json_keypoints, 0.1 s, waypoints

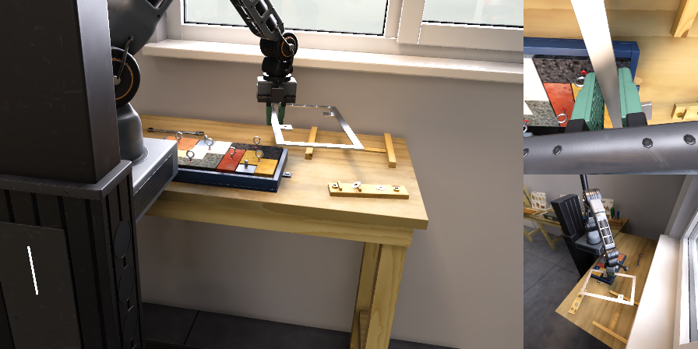R 402 -290 111, 0 0 -100, 22 -97 0, 19. Base. Camera -794 -443 497, 90 14 -41, 17 -99 4
{"arm": {"points": [402.4, -290.8, 231.4, 397.8, -271.6, 111.4, 406.5, -309.2, 111.3]}, "base": [0.0, 0.0, 0.000]}

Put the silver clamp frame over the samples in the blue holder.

{"arm": {"points": [408.1, -280.9, 232.2, 407.2, -270.7, 112.2, 409.4, -290.9, 112.2]}, "base": [0.3, 0.0, 0.000]}
